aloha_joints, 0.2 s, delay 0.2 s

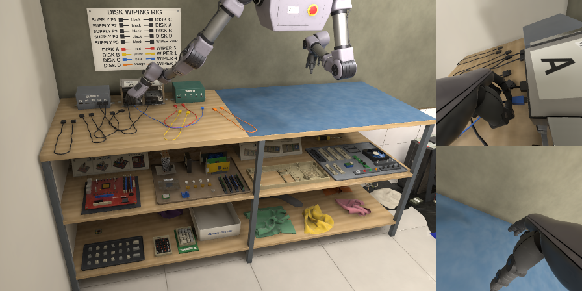R joints -27 6 134 -9 -72 24, 321 -321 187, 0 0 -100, 94 -34 0, 96, tips 15 -12 123, 26 105 124, 5 106 125, -16 106 122, -40 102 103. L joints 2 35 53 -3 -59 118, 331 701 28, 22 6 -97, 42 -91 4, 0, tips 16 -44 108, 22 -55 110, 5 -45 65, -12 -42 58, -28 -40 52. Torso joints 664. Base. Camera -1477 724 736, 85 -24 -47, -25 -97 3
[0.042, 0.604, 0.925, -0.044, -1.034, 2.057, 0.00, 0.016, -0.044, 0.108, 0.022, -0.055, 0.110, 0.005, -0.045, 0.065, -0.012, -0.042, 0.058, -0.028, -0.040, 0.052, -0.468, 0.104, 2.333, -0.164, -1.265, 0.423, 1.00, 0.015, -0.012, 0.123, 0.026, 0.105, 0.124, 0.005, 0.106, 0.125, -0.016, 0.106, 0.122, -0.040, 0.102, 0.103, 0.664, 0.000, 0.000, 0.000]

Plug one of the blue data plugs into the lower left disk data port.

[0.105, 0.587, 0.868, -0.073, -1.027, 2.039, 0.00, 0.016, -0.048, 0.106, 0.022, -0.050, 0.108, 0.005, -0.045, 0.065, -0.012, -0.042, 0.058, -0.028, -0.040, 0.052, -0.466, 0.105, 2.333, -0.162, -1.266, 0.424, 1.00, 0.015, -0.012, 0.123, 0.026, 0.105, 0.124, 0.005, 0.106, 0.125, -0.016, 0.106, 0.122, -0.040, 0.102, 0.103, 0.664, 0.000, 0.000, 0.000]
